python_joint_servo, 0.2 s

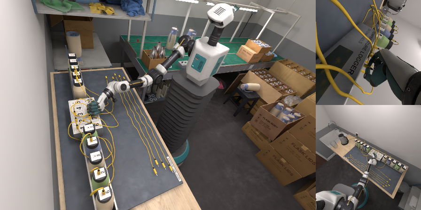R joints 45 2 55 36 -28 -117, 786 -236 122, 88 -39 -26, 39 92 -4, 0, tips 19 38 106, 18 58 108, 7 46 62, -10 44 55, -22 43 50. Torso joints 427. Base. Camera 1065 404 870, -62 -39 -68, -68 70 21
arm.servo_j([0.788, 0.043, 0.957, 0.631, -0.489, -2.050])
arm.gripper.move(0.000)
arm.move_thumb(0.019, 0.038, 0.106)
arm.move_index(0.018, 0.058, 0.108)
arm.move_middle(0.007, 0.046, 0.062)
arm.move_ring(-0.010, 0.044, 0.055)
arm.move_little(-0.022, 0.043, 0.050)
torso.move(0.427)
base.move(0.000, 0.000, 0.000)

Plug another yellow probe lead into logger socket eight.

arm.servo_j([0.789, 0.041, 0.958, 0.628, -0.489, -2.046])
arm.move_thumb(0.018, 0.038, 0.106)
arm.move_index(0.019, 0.058, 0.108)
arm.move_middle(0.007, 0.045, 0.063)
arm.move_ring(-0.011, 0.044, 0.055)
arm.move_little(-0.022, 0.042, 0.050)
